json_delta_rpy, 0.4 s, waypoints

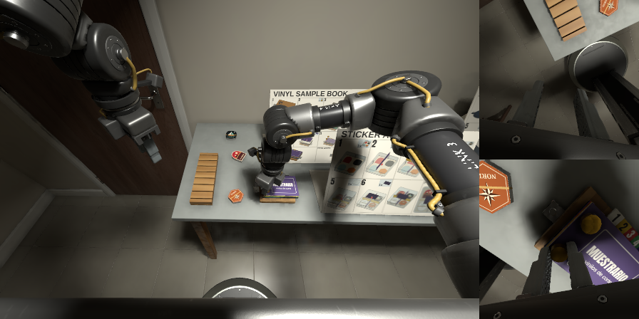R 466 -97 51, 0 0 -100, 82 -57 0, 21. L 410 210 311, 0 0 -100, -64 -77 1, 40. Base. Head 0 50. Camera 127 1 621, 64 0 -77, 0 -100 0

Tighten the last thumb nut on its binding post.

{"right": {"position": {"x": 0.2, "y": 0.0, "z": 0.0}, "rotation": {"roll": 0.3, "pitch": -0.1, "yaw": -36.1}, "grip": 0.33}, "left": {"position": {"x": 0.3, "y": -0.3, "z": 0.0}}}
